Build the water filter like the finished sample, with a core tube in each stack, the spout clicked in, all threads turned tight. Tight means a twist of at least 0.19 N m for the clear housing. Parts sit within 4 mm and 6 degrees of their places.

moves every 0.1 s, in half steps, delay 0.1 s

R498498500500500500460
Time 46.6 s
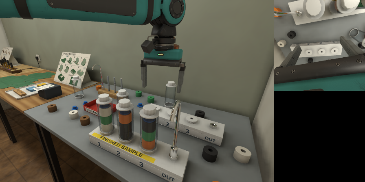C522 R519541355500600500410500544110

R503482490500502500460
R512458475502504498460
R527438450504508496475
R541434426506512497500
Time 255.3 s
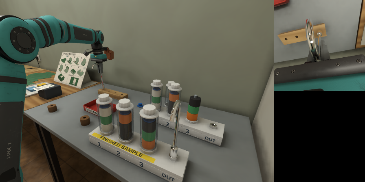C522 R434555482502600503416500554010

R522386480
R542384464
R562392446
R575404435
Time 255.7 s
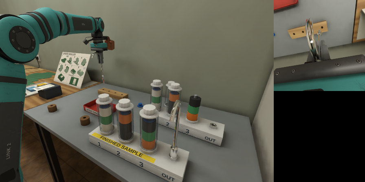C522 R440536477502600503416500554010

R583418428
R590426424
R594436421498502500500
R596442419
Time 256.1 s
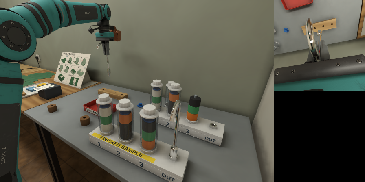C522 R455523464501600503416500554010

R597448415
R599450413
R601456413
R601460415
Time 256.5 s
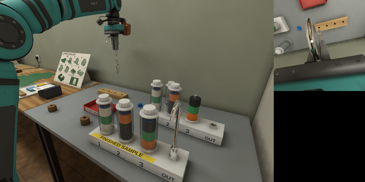C522 R472515450501600503417500555010

R601464413498500500500
R601468413
R603472412
R603474412
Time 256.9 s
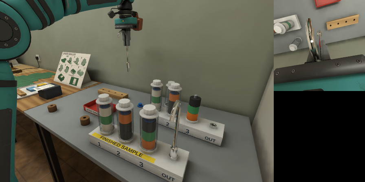C522 R490509435501600502417500555010

R603476412500502500500
R601478411
R601482411
R601486411498500500500
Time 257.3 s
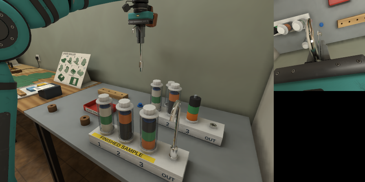C522 R508506420500600502417499556010

R603490412
R603494412
R603496412
R601500411498502498500
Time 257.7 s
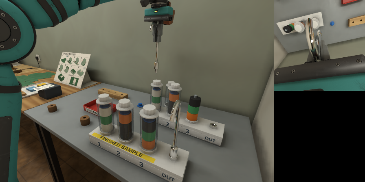C522 R526505405500600502417499556010

R603506412
R601510413498502500500
R601514413
R599520413
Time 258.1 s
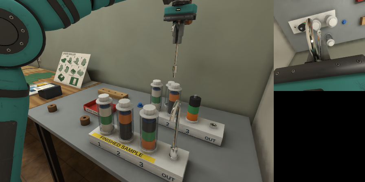C522 R544507390500600501418499557010

R599530413
R597536415
R592546419
R590560424498500500500
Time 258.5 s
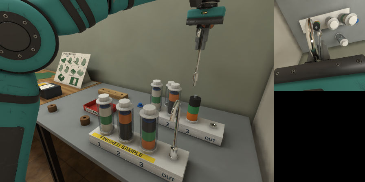C522 R562513375500600501418499557010

R579576431
R568590440
R549606454
R531614469
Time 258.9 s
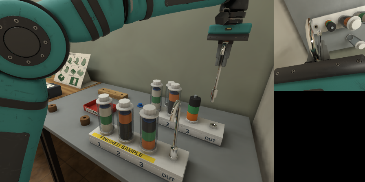C522 R575528364499600501418499557010

R514606483
R505586494
R498552500
hold
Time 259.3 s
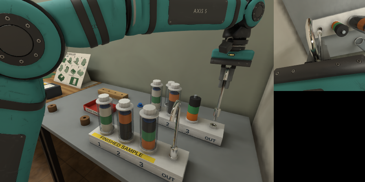C522 R577545362500600500418500557010

hold
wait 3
R496496500
R494496499
hold
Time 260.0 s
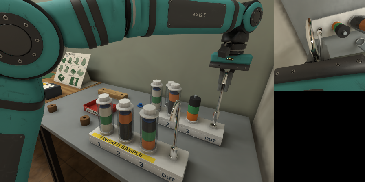C522 R577546362500600500418500557010

R494496499
hold
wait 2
R498506500
R496518498500502500500
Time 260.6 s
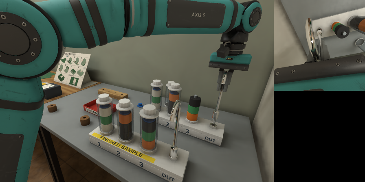C522 R576546362500600500418500557010

R496532498
R496536498
R496534500
R498528500
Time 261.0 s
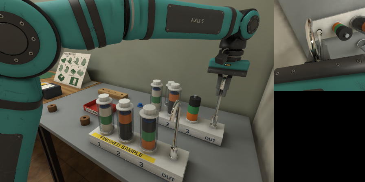C522 R576552362500600500418500557010

R496524500
R498522500
R498532500
R500538500
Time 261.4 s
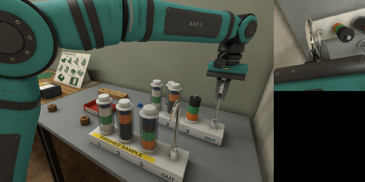C522 R576554362501600501418500557010

R498538500
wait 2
R498518500
R498510500
R498502500
R498494500
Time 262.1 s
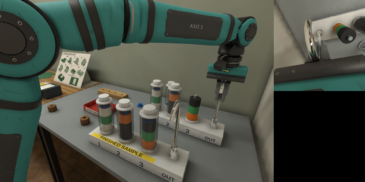C522 R576556362500600500418500557010

hold
hold
hold
R496494500500500500518
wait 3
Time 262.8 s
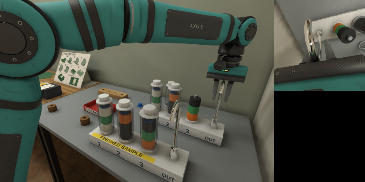C522 R576555362500600500418500557028

R498478500
R498448500
R498410500
R496384498
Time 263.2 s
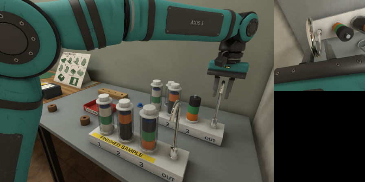C522 R576548362500600500418500557028

R496374500
R492378503
R476398522500498500500
R449426545500496500500
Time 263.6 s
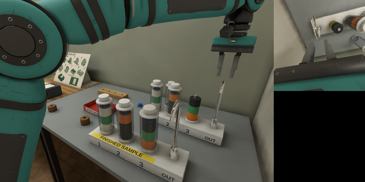C522 R575528363500600501418500557028

R423456569498494500508
R406480583498492500500
R401500589500492500500
R399512591502492500500
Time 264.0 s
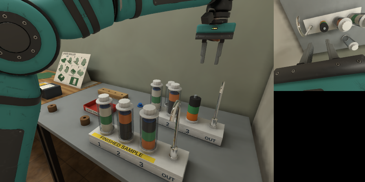C522 R561523377500600500415501553036

R401522589502492500500
R401528589500492500500
R403536587500492500500
R405540585500492500500
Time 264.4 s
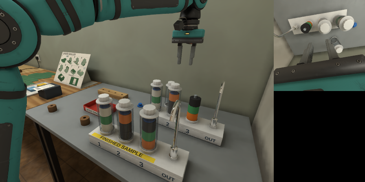C522 R544528392501600499413501549036

R408546583502492502500
R410554582502492502500
R412560580502492500500
R412566578502494500500
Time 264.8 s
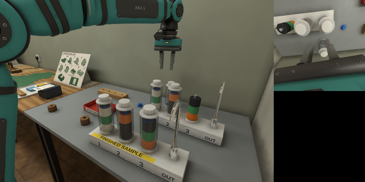C522 R529538407500600500411500545036

R416572574502494500500
R421580571502494500500
R425588567500494500500
R430594562500494500500
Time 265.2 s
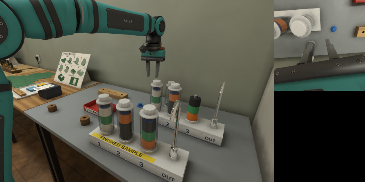C522 R515551420500600500409500542036

R438602554
R447610547502496500500
R456616538502496500500
R465622529
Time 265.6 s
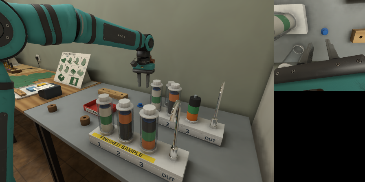C522 R506571429500600500408500539036

R476616518
R487598509
R494568503
R498534500
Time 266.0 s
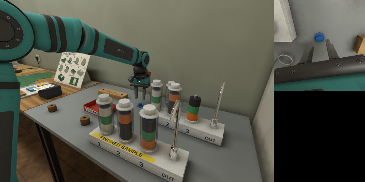C522 R503589431500600500408500539036

hold
hold
hold
R498498500
hold
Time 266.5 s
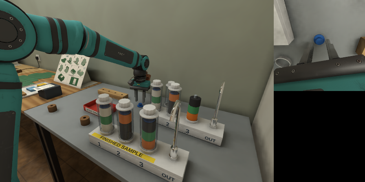C522 R503591431500600500408500539036

hold
hold
R500500498
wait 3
R498496500
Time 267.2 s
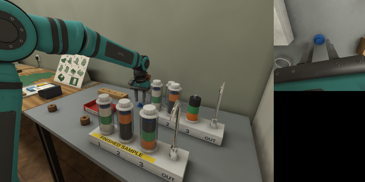C522 R503591431500600500408500539036

R498498500
R498508500
R498522498
R498528498
R498524498
R498516500
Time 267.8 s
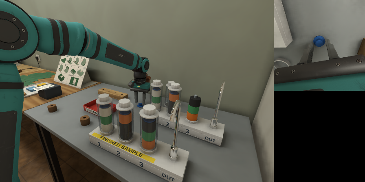C522 R503595431500600500408500539036

R498510500500500500464
hold
R498502498
hold
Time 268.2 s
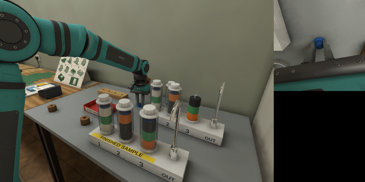C522 R503597431500600500408500539021

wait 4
R500496500
R500470500
R500438498
R498400498
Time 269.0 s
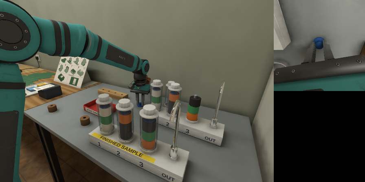C522 R503593431500600500408500539021

R498378498
R502370496500498500500
R507370491500496500500
R518372480500490500500
